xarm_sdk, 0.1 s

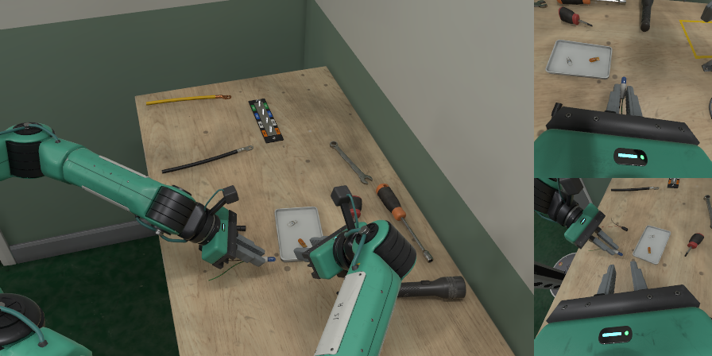R 510 -491 171, 27 69 -67, 93 -37 0, 28. L 518 -378 70, 38 -63 -67, -86 -51 -1, 12. Camera -75 -743 944, 63 36 -69, 49 -87 -1
right.set_servo_cartesian([509.6, -491.3, 170.9, -180.0, -47.9, 68.4])
right.set_gripper_position(215)
left.set_servo_cartesian([517.6, -378.1, 70.0, -179.5, -47.7, -59.5])
left.set_gripper_position(90)

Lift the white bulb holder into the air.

right.set_servo_cartesian([512.5, -474.3, 168.9, -179.9, -48.4, 70.9])
left.set_servo_cartesian([518.2, -378.1, 89.1, -179.4, -47.6, -68.2])
left.set_gripper_position(0)
